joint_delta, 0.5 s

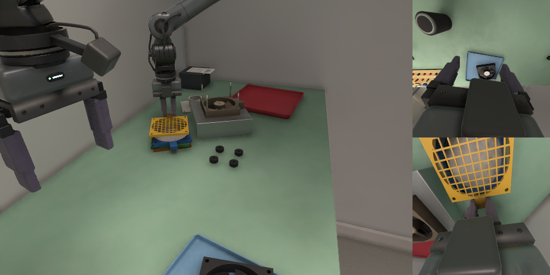R joints 67 13 -103 57 -62 -9 5, 524 -116 66, 0 0 -100, 78 62 0, 21. L joints -59 87 42 139 -80 -14 135, 251 390 269, 0 0 -100, 0 -100 0, 94. Torso joints 744. Base. Camera -49 531 453, 47 -73 -50, -84 -54 -2

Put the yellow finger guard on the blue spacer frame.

R481480492453521508481479 L500499500500500500499500 B500500500
